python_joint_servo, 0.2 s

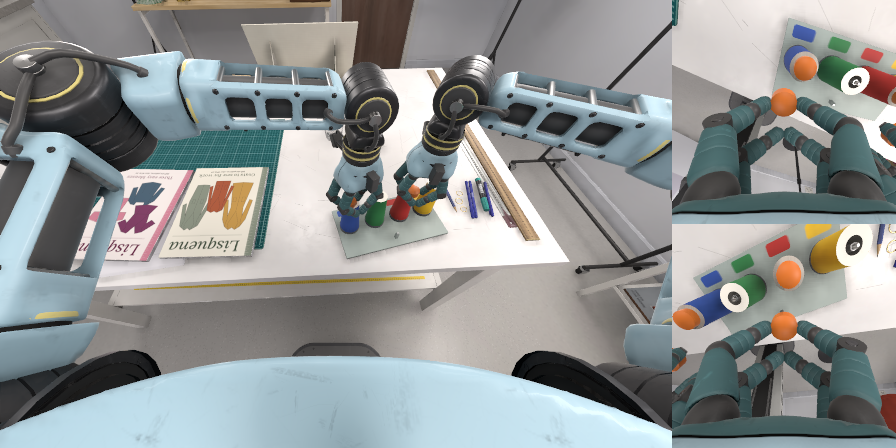R joints 102 50 -97 111 -82 89 -24, 441 -174 175, 0 0 -100, -9 -100 -1, 23, tips 19 -19 131, 19 20 131, -19 7 127, -19 -7 127. L joints 105 10 -98 93 -75 84 21, 413 -40 177, -1 1 -100, 49 -87 -1, 23, tips 18 19 131, 19 -20 131, -19 -7 127, -19 7 127. Torso joints 720. Base. Head 0 57. Camera 124 -2 556, 54 0 -84, 0 -100 0
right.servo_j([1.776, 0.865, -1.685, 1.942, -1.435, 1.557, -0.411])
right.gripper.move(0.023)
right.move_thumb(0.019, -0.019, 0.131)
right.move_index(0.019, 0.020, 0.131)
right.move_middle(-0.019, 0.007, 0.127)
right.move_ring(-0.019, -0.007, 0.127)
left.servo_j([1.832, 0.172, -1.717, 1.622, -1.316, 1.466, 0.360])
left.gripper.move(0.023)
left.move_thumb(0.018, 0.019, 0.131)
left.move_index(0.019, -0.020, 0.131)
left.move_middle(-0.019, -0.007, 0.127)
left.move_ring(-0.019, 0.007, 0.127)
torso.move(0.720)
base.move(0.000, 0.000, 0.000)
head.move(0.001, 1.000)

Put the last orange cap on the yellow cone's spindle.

right.servo_j([1.776, 0.863, -1.685, 1.942, -1.434, 1.558, -0.409])
right.gripper.move(0.008)
right.move_thumb(0.019, -0.010, 0.128)
right.move_index(0.019, 0.005, 0.126)
right.move_middle(-0.019, 0.006, 0.127)
right.move_ring(-0.019, -0.006, 0.127)
left.servo_j([1.832, 0.175, -1.717, 1.626, -1.316, 1.465, 0.360])
left.gripper.move(0.007)
left.move_thumb(0.018, 0.012, 0.129)
left.move_index(0.019, -0.006, 0.127)
left.move_middle(-0.019, -0.006, 0.127)
left.move_ring(-0.019, 0.006, 0.127)
base.move(0.010, -0.034, 0.012)
